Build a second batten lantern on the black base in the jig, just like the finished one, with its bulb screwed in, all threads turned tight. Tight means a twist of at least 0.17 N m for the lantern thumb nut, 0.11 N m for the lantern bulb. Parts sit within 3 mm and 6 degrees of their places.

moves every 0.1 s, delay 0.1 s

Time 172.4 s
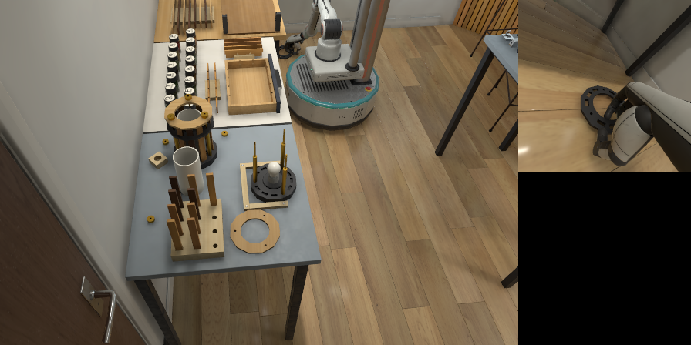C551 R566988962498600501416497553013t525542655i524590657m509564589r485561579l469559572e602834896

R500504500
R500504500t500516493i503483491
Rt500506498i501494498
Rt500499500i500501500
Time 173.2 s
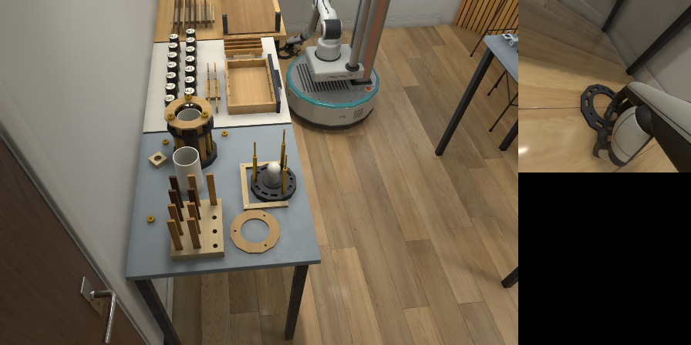C551 R566990962498600502416497553015t524541655i525591657m509564589r485561579l469559572e602836896

Ri499509499m500497511r500498505l502496506
Rm500498510r500498509l501498507
Rm500500507r500500506
Rm500501505r500500505l501499504
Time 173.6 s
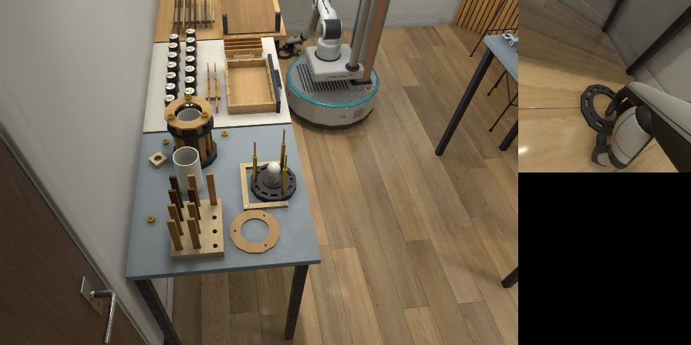C551 R566990962498600502416497553027t524533655i523601656m509561601r486558588l469556580e602836896

Rr500500503l501500502
Rr500500503l501500503
Rr500500502
Rm500500501r500499502
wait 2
R500493500
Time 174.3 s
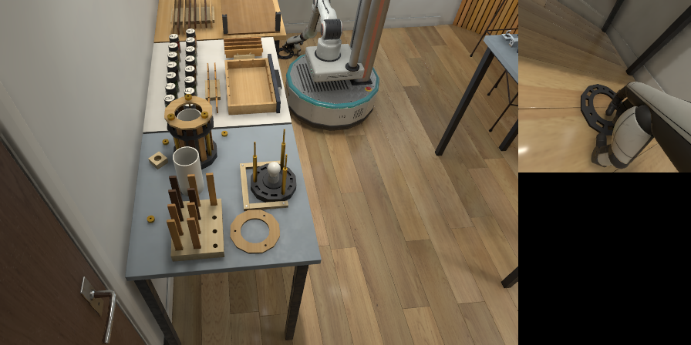C551 R566990962498600502416497553028t523532655i523601656m509562605r486557594l470556584e602836896

R500485500
R500477500
R500474499
R500478500
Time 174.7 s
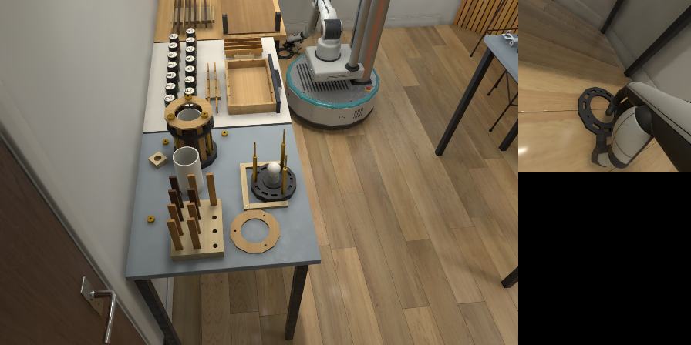C551 R566984962498600502416497553028t523532655i523601656m509562606r486557594l470556584e602831896

R500486500
R500494499
R500497500
hold
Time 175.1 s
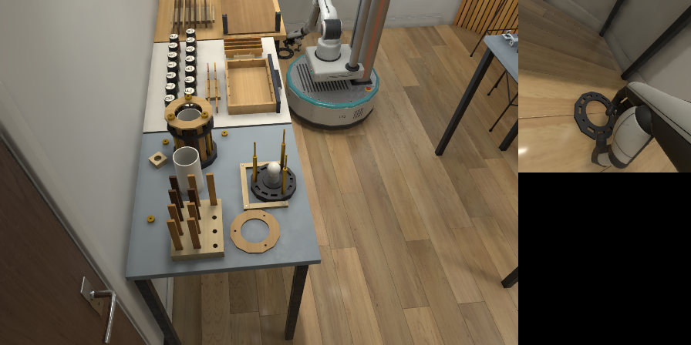C551 R566978962498600502416497553028t523532655i523601656m509562606r486557594l470556584e602825895

hold
Rt500499501i500501503m500500501
Rt500493511i500511514m499501516
Rt501476520i501529521m498513544
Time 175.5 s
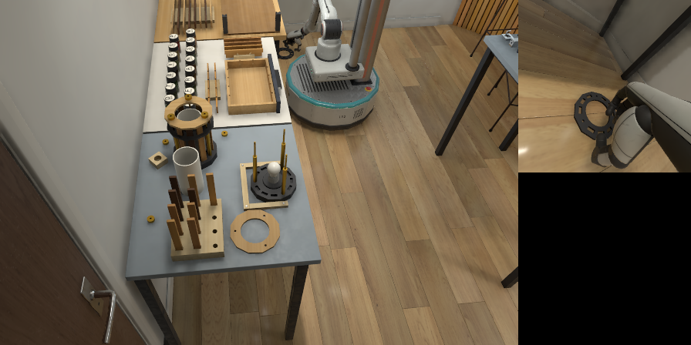C551 R566978962498600502416497553029t523531656i523602658m509562606r486557594l470556584e602825895

Rt499461519i507540517m498553566
Rt499461509i509533506m501582553
Rt498476500i507513500m502572526
Ri505506499m502535503
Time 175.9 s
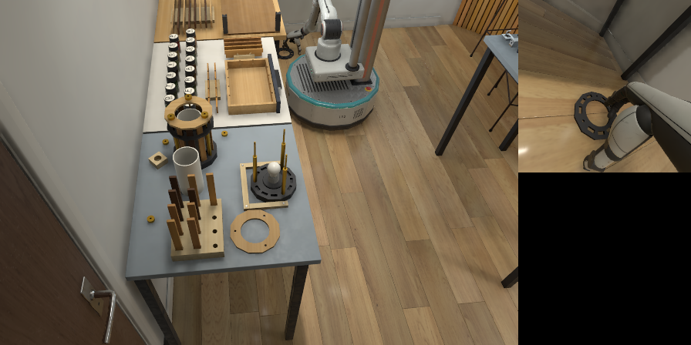C551 R566978962498600502416497553124t523489677i530645678m508625678r486557594l470556584e602825895

Rt499497499m501512499
hold
hold
hold
